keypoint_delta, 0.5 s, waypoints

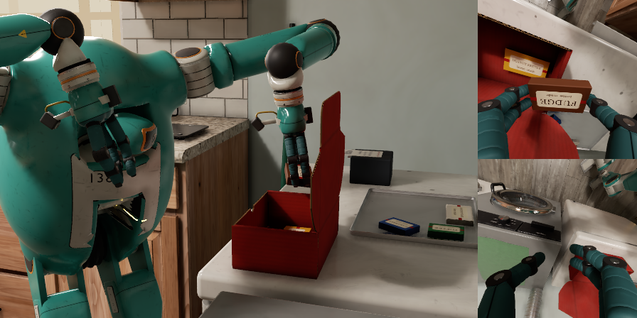R -190 229 893, 35 94 -4, 1 4 100, 37, tips 0 -28 145, 12 27 146, -12 27 146. L 124 302 1183, 15 98 9, 2 -9 100, 80, tips 0 51 145, 12 -46 146, -12 -46 146. Base. Camera 435, 0 23 97, 100 1 0

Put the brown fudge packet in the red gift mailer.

R500500500500499496500500505t500500500i500500500m500500500 L468532445549505439503484475t500482499i500514499m500514499 B500500500
